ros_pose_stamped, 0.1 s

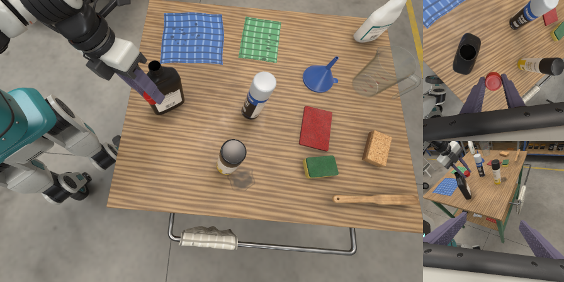R 343 -31 1220, 21 72 -66, 85 -47 -24, 128. L 333 447 1085, 28 19 -94, 89 30 33, 39. Camera 616 382 1566, -20 20 -96, 65 76 3
right_pose: {position: {x: 0.3435, y: -0.0311, z: 1.2204}, orientation: {x: -0.809, y: -0.420, z: -0.285, w: 0.298}}
right_gripper: {position: 0.1280}
left_pose: {position: {x: 0.3326, y: 0.4475, z: 1.0846}, orientation: {x: 0.568, y: 0.805, z: 0.161, w: 0.060}}
left_gripper: {position: 0.0387}

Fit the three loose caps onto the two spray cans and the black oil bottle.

right_pose: {position: {x: 0.3439, y: -0.0309, z: 1.2200}, orientation: {x: -0.809, y: -0.420, z: -0.284, w: 0.298}}
left_pose: {position: {x: 0.3221, y: 0.4490, z: 1.0979}, orientation: {x: 0.554, y: 0.822, z: 0.127, w: 0.045}}
left_gripper: {position: 0.0302}
